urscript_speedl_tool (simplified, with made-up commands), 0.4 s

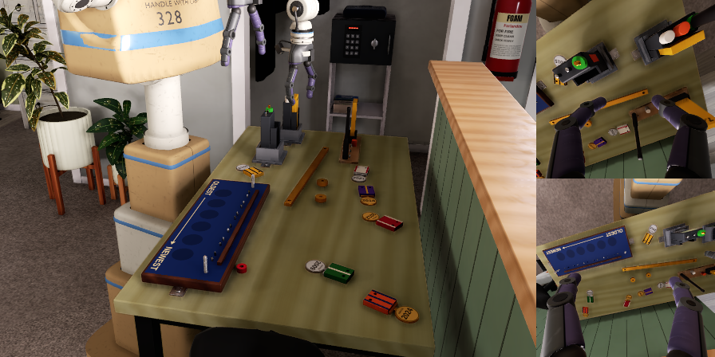R -49 200 1082, 0 100 0, 50 0 87, 126, tips 0 -74 146, 0 74 147. L 91 367 1346, 0 100 0, 61 0 79, 67, tips 0 47 146, 0 -37 147. Base. Camera 533, 0 42 91, 100 -1 0

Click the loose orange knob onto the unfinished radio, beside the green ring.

right: speedl(in_tool([0.000, 0.001, 0.000, 0.00, 0.00, 0.00]), a=5)
right: rq_move(0)
right: set_thumb([0.000, 0.000, 0.000])
right: set_index([0.000, 0.000, 0.000])
left: speedl(in_tool([-0.076, 0.077, 0.046, 0.01, 0.00, -1.29]), a=5)
left: rq_move(176)
left: set_thumb([0.000, -0.034, 0.000])
left: set_index([0.000, 0.020, 0.000])
set_base([0.000, 0.000, 0.000])
